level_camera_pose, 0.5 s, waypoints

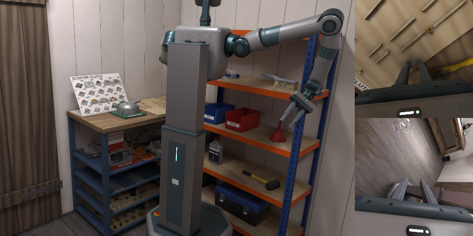R 572 426 1463, -61 71 -36, -78 -60 16, 42. L 42 589 2635, 0 100 0, -23 0 97, 28. Base. Camera 1470, 1 28 96, 100 -4 0
R643607616439571464422440516042 L510647909500600500477500597028 B500500500

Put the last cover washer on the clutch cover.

L510647909500600500477500597000
